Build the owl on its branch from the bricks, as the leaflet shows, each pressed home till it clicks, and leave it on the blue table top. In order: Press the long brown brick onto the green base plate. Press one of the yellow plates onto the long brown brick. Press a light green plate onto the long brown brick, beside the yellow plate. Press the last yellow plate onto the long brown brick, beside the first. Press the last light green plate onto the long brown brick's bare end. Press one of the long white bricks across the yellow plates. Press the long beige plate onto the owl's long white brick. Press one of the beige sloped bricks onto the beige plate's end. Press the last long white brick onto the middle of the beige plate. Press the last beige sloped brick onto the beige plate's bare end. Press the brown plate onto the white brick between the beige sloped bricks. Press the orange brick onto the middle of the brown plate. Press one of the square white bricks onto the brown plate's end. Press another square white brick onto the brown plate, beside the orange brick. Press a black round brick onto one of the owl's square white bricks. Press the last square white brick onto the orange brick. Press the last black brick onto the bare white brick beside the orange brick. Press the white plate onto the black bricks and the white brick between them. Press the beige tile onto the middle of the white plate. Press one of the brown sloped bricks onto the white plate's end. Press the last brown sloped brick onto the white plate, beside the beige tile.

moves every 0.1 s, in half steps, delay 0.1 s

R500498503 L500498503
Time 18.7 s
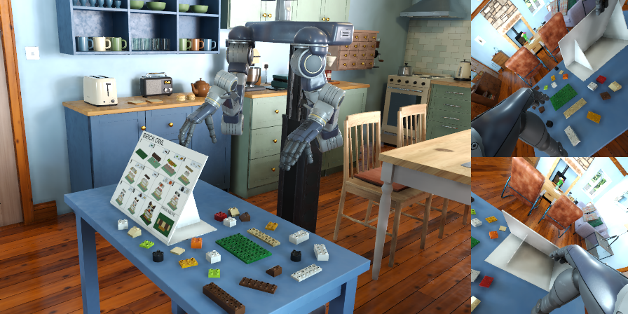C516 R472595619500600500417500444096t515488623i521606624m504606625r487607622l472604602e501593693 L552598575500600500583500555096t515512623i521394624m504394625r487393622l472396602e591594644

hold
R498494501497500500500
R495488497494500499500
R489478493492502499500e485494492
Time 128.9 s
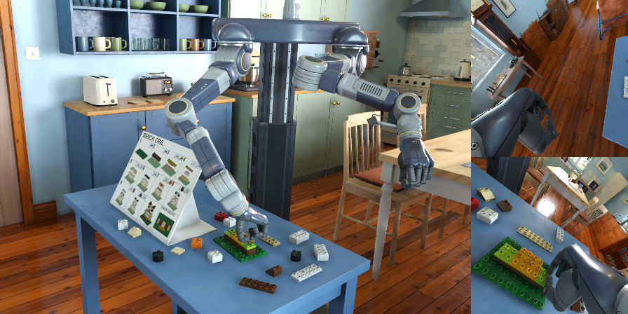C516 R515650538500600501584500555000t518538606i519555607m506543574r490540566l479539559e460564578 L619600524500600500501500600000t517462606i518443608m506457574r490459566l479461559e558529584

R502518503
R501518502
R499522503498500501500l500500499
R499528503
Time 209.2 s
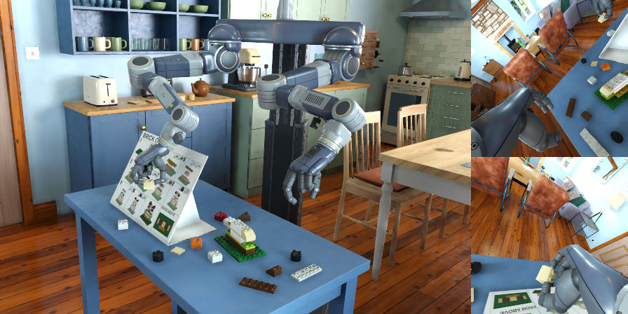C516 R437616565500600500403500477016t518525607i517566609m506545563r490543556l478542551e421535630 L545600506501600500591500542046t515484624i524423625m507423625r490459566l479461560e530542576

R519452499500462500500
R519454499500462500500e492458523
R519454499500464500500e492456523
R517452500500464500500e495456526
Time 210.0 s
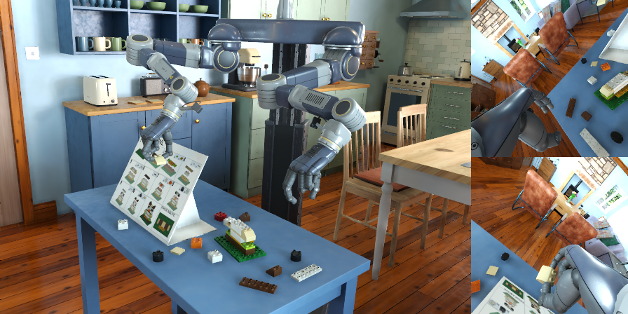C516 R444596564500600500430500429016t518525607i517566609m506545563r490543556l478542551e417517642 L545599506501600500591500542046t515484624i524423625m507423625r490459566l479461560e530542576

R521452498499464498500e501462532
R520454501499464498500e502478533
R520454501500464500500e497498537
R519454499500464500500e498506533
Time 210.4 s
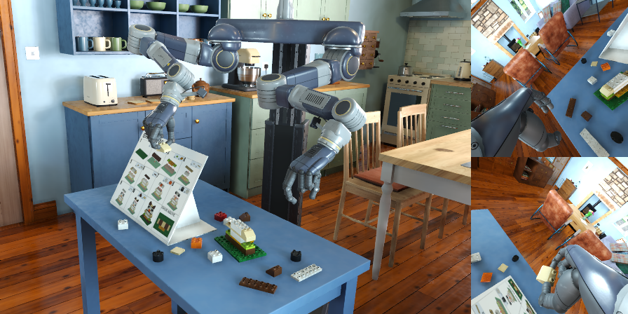C516 R448586564500600500452500412016t518525607i517566609m506545563r490543556l478542551e417509649 L545600506501600500591500542046t515484624i524423625m507423625r490459566l479461560e530542576

R516460498500468500500e497510527
R515466499500474500500e499502520
R513474499500480500500
R511482500500486500500
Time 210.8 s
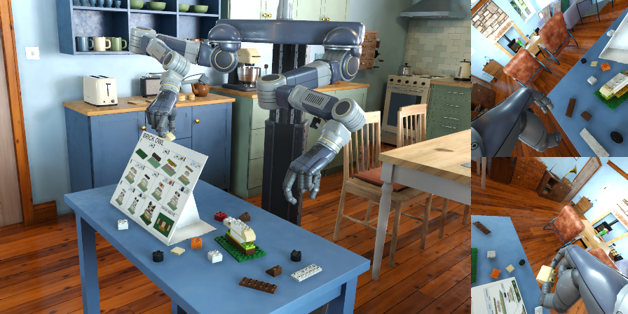C516 R451577563500600500474500403016t518525607i517566609m506545563r490543556l478542551e417510655 L545600506501600500591499542046t515484624i524423625m507423625r490459566l479461560e530543576

R507490502500492500500
R505494502500496500500
hold
hold
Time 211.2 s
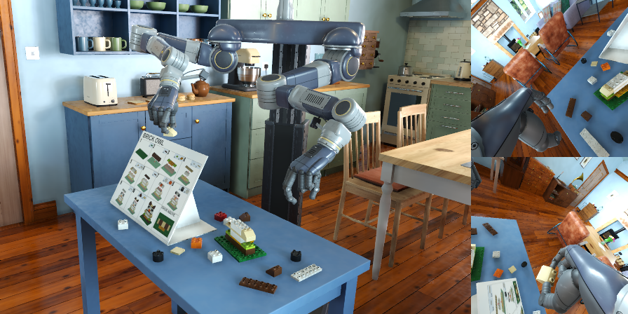C516 R452574563500600500482500402016t518525607i517566609m506545563r490543556l478542551e417509657 L545600506501600500591500542046t515484624i524423625m507423625r490459566l479461560e530543576

Rt500521489
hold
hold
R514502492500492500500
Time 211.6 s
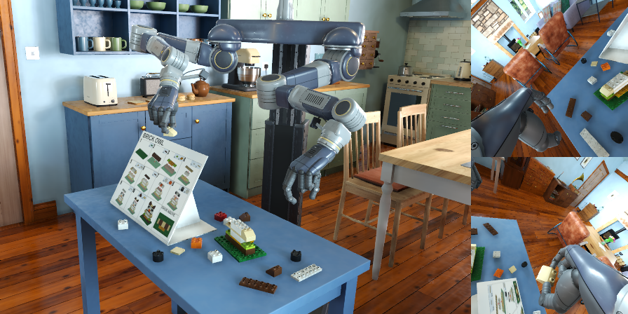C516 R452574563500600500482500402016t517525607i517566609m506545563r490543556l478542551e417509657 L545600506501600500591500542046t515484624i524423625m507423625r490459566l479461560e530543576

R525506482500482500500
R535516474500476500500
R544524470498470501500e498518456
R551528470498466501500
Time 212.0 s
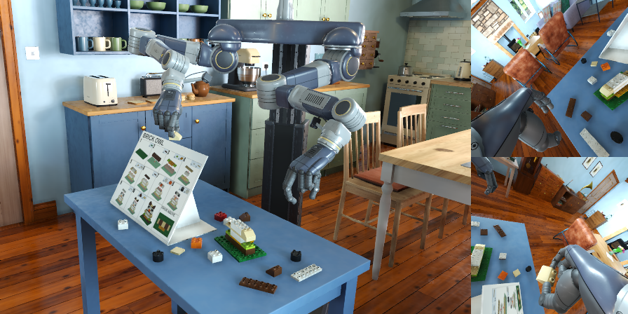C516 R458577559500600500496500400016t517525607i517567609m506545563r490543556l478542551e417511652 L545600506501600500591499542046t515484624i524423625m507423625r490459566l479461560e530543576

R553532471500466500500
R556534472500466500500
R556534474498464501500
R556536478498464501500e510528449
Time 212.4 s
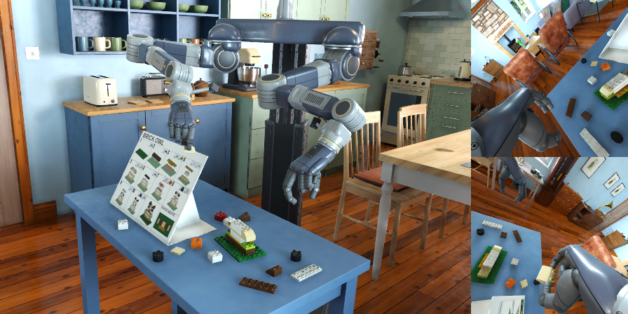C516 R469585552500600500522500403016t517525607i517567609m506545563r490543556l478542551e417516641 L545600506501600500591500542046t515484624i524423625m507423625r490459566l479461560e530542576

R555536481500464500500e511524451
R556536483499464498500e512532453
R557540487499466498500
R558540488498466501500
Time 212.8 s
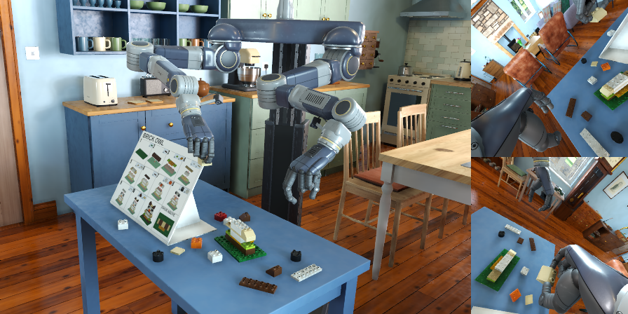C516 R481593548500600500548500412016t517525607i517567609m506545563r490543556l478542551e420522631 L546600506501600500591500542046t515484624i524423625m507423625r490459566l479461560e530542576

R557540491498464501500
R555540494500464500500
R556540495500464500500
R556542500498464501500e529540459
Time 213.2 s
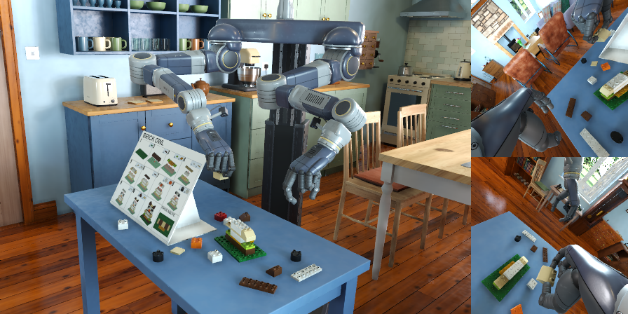C516 R493603545500600500570500429016t517525607i517567609m506545563r490543556l478542551e424532621 L546600506501600500591500542046t515484624i524423625m507423625r490459566l479461560e530542576

R556542502498466501500e529538463
R555542502500466500500e533542464
R555542504500464500500e535544467
R555542509500464500500e537542468
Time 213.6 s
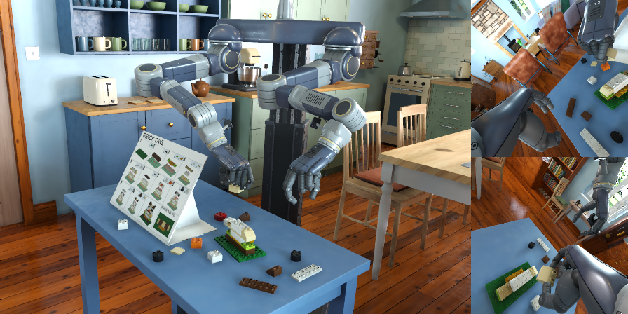C516 R505612545500600500587500450016t517525607i517567609m506545563r490543556l478542551e430541613 L546600506501600500591500542046t515484624i524423625m507423625r490459566l479461560e530542576

R553542510500464500500e540540470
R552544512498464501500t499521489i505478486e542538471
R553544514498466501500e545538472
R551544517500466500500e547536473
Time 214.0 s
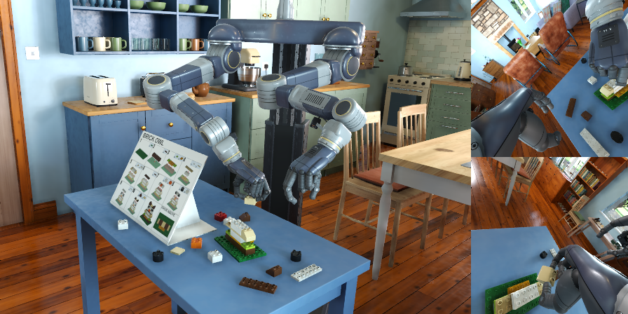C516 R517622547500600500597500476016t516525607i517567609m506545563r490543556l478542551e439549606 L546600506501600500591500542046t515484624i524423625m507423625r490459566l479461560e530542576

R550544519500464500500e548532475
R551544521499464498500e551530476
R549546522500464500500
R547546522500466500500
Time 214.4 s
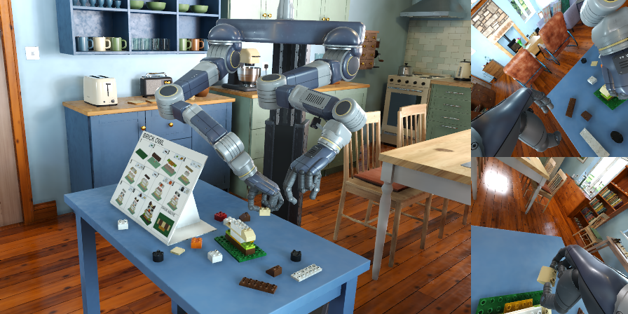C516 R528632551500600500600500503016t515525607i517567609m506545563r490543556l478542551e449556600 L546600506501600500591500542046t515484624i524423625m507423625r490459566l479461560e530542576

R546546525498466501500
R542546526498464501500
R541548527500464500500
R539550528500464500500
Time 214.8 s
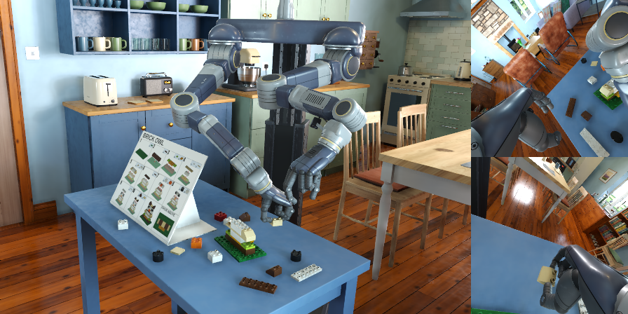C516 R537643556500600500596500529016t515525607i517567609m506545563r490543556l478542551e462562596 L546600506501600500591500542046t515484624i524423625m507423625r490459566l479461560e530542576

R534550528500466500500e568516487
R526546522500472500500e560512490
R517538515498478501500e552512495
R507524508497486499500e535508497 L499498503
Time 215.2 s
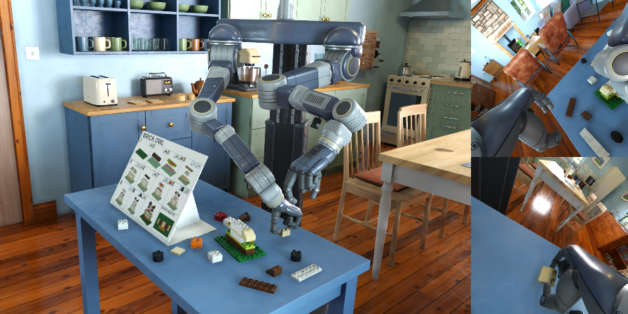C516 R544654561500600500586500551016t515525607i517567609m506545563r490543556l478542551e476566594 L546600506500600500591500542046t515484624i524423625m507423625r490459566l479461560e530543576

R501512504499492498500t502521490e522504500
R500504504
hold
hold
